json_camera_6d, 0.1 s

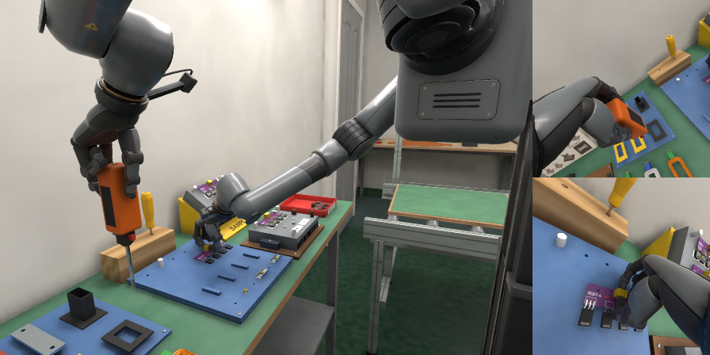R -165 206 887, 2 97 23, -70 -15 69, 3, tips 17 31 107, 25 57 108, 6 44 75, -13 40 66. L -232 15 486, 5 97 24, 89 6 -45, 35, tips 14 -21 123, 26 -71 125, 6 -73 124, -14 -43 57. Base. Camera 414, -2 -97 -24
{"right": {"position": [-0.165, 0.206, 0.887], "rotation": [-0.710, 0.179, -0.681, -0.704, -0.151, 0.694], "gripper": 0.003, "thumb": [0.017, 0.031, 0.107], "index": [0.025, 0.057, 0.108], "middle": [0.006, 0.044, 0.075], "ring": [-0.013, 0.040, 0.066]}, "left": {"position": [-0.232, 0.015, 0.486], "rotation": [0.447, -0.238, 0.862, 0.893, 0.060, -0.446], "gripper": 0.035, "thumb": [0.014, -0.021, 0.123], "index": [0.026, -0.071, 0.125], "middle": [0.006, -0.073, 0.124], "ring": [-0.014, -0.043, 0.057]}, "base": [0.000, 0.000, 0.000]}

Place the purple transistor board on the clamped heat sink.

{"right": {"position": [-0.166, 0.205, 0.887], "rotation": [-0.710, 0.178, -0.681, -0.704, -0.152, 0.694], "gripper": 0.000, "thumb": [0.018, 0.040, 0.103], "index": [0.024, 0.049, 0.104], "middle": [0.006, 0.044, 0.072], "ring": [-0.013, 0.040, 0.064]}, "left": {"position": [-0.232, 0.014, 0.485], "rotation": [0.447, -0.238, 0.862, 0.893, 0.060, -0.446], "gripper": 0.020, "thumb": [0.023, -0.071, 0.099], "index": [0.024, -0.044, 0.115], "middle": [0.006, -0.046, 0.112], "ring": [-0.013, -0.043, 0.057]}, "base": [0.000, 0.000, 0.000]}
